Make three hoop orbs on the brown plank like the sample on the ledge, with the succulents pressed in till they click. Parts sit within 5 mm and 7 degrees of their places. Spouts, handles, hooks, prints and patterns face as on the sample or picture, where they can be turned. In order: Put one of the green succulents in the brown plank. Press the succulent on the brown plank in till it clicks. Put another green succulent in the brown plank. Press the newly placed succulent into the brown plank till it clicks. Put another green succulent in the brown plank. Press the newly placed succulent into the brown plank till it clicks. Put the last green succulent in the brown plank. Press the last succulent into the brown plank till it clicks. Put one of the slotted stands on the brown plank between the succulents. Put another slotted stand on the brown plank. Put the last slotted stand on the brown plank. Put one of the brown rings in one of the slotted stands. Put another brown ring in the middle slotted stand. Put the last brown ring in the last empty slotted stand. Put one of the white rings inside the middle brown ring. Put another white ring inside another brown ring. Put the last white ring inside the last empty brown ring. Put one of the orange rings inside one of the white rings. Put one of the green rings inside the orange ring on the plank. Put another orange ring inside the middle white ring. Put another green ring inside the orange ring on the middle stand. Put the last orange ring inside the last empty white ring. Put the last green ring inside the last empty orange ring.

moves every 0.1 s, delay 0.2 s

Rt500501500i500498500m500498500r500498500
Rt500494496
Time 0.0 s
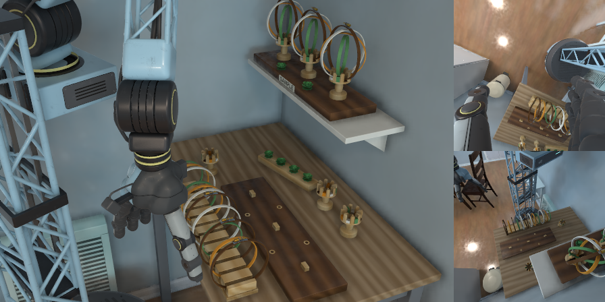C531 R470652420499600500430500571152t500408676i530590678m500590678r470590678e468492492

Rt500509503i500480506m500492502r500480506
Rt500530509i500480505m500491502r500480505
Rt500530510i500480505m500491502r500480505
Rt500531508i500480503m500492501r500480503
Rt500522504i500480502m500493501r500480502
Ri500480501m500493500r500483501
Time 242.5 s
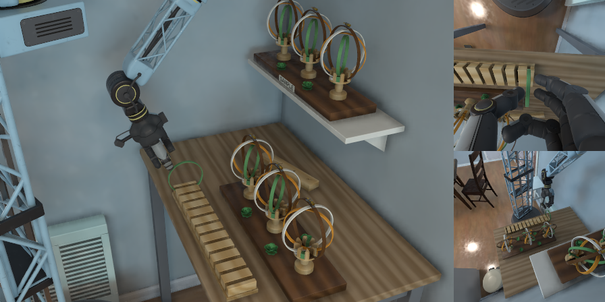C531 R453701569535593513463501593017t500479676i530518678m500519678r470475619e491542584

R505506501
R507510502499501500500e502505496
R507511503e501505498
R506510502
R506508502
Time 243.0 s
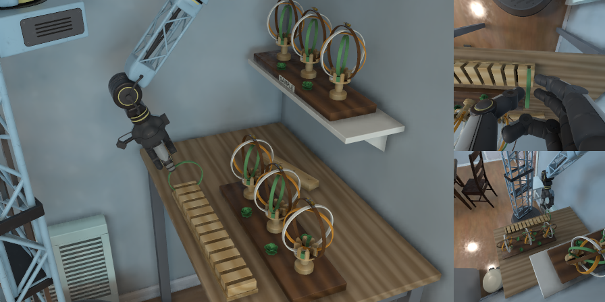C531 R454703569535593513463501593017t500479676i530518678m500519678r470475619e491543583

hold
hold
hold
Rt500504500m500495500
Rm500494499
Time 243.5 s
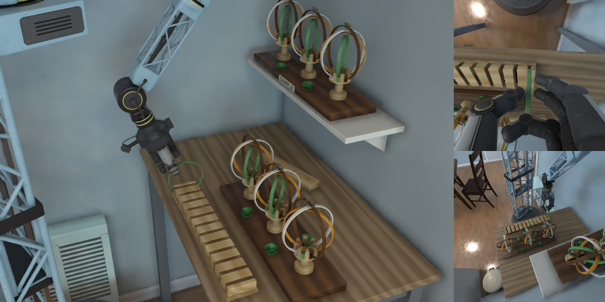C531 R456707570535593512464502593017t500479676i530518678m500519678r470475619e491545583

Rt500504500m500493498
Rm500493498
Rm500493498
Rt500502500m500493498
Rt500503500m500492497
Rt500505499
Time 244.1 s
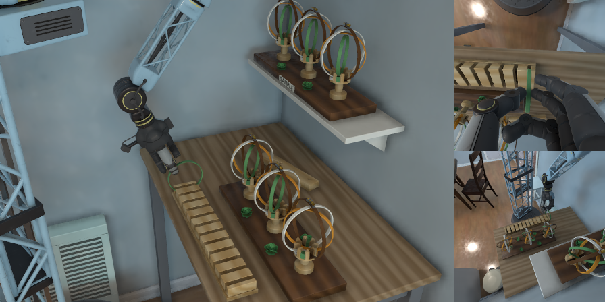C531 R456707570535593512464502593006t500482676i530518678m500512677r470475619e491545583

Rt500506499m500492497
Rt500508498
Rt500508497
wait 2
R500495500
R500489500
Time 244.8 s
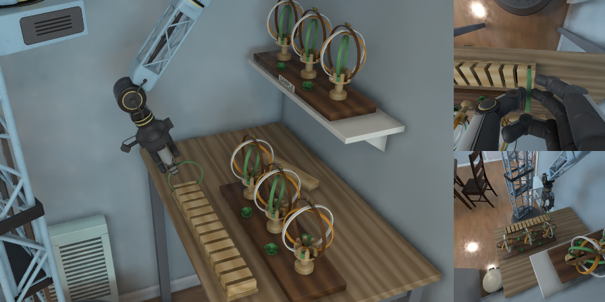C531 R456706570535593512464502593005t500484676i530518678m500512678r470475619e491545583

R500482500
R500478500
R500480499e501479498
R500485500e502484496
R500492499e502492496
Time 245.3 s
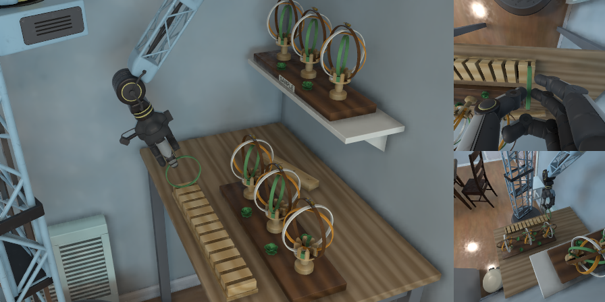C531 R456699570535593512464502593005t500484676i530518678m500512678r470475619e491538584

R500496500e500497499
hold
hold
hold
R504499495500499501500
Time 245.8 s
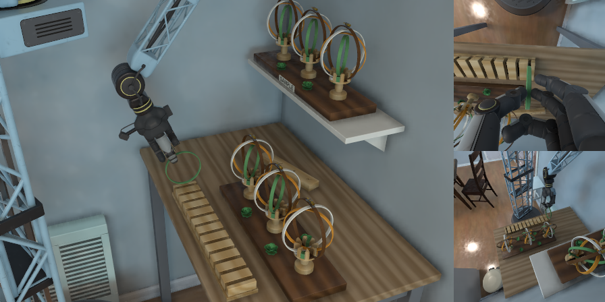C531 R456696570535593512464502593005t500484676i530518678m500512678r470475619e491534582

R508497490500499502500
R516493480499498503500
R524491471498496504500
R530489462498494504500e514472459
R533488455499494503500e516472450
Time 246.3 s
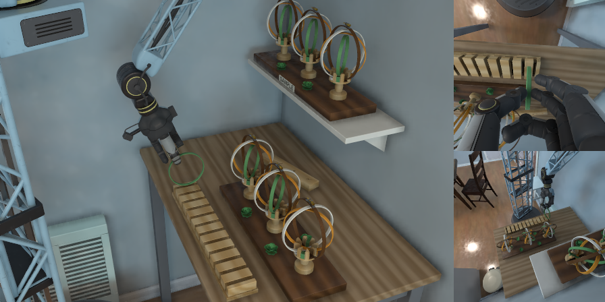C531 R461694565532594512462501592005t500484676i530518678m500512678r470475619e493531578

R532488450499494502500e515475446
R530489449500493501500e513478445
R527490448501493499500e511485444
R524492446501493498500e509490442
R522493444502493496500e508494437
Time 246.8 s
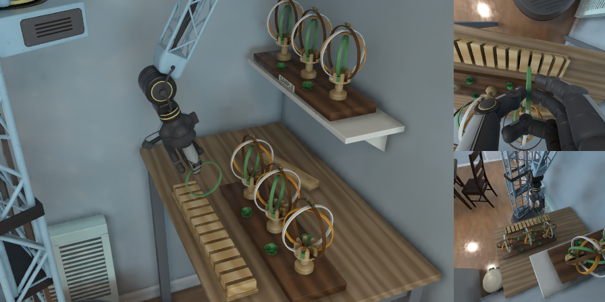C531 R476689542527595514451501587005t500484676i530518678m500512678r470475619e500518555

R520494444503493494500
R518495443505493493500
R517496444506493493500e499503429
R518496443506493493500e495502428
R517496442506493492500
